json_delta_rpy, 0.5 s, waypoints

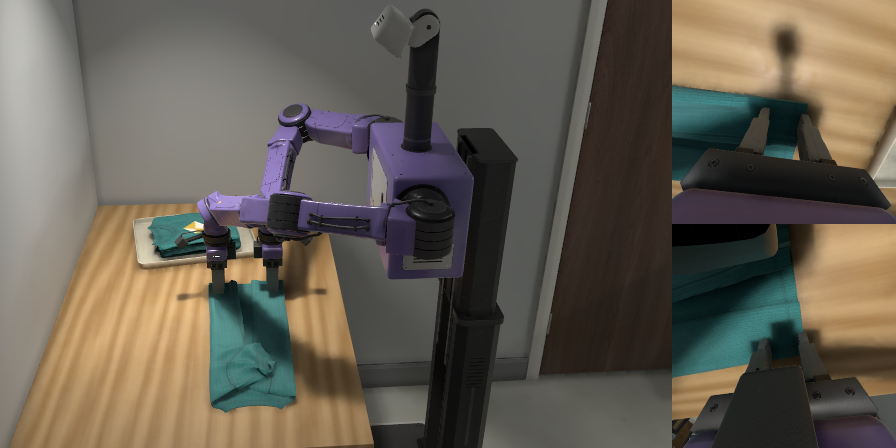R 369 -136 25, 0 -1 -100, 1 -100 1, 40. L 505 -133 26, 0 0 -100, 0 -100 0, 40. Base. Camera 418 1572 1069, -11 -88 -46, -99 11 3

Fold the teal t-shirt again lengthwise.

{"right": {"position": {"x": -1.1, "y": -0.1, "z": -10.5}, "rotation": {"roll": 0.1, "pitch": 0.0, "yaw": 0.0}}, "left": {"position": {"x": -0.7, "y": -0.6, "z": -10.9}}, "base": {"forward": -0.1, "left": 0.0, "turn_left": 0.0}}
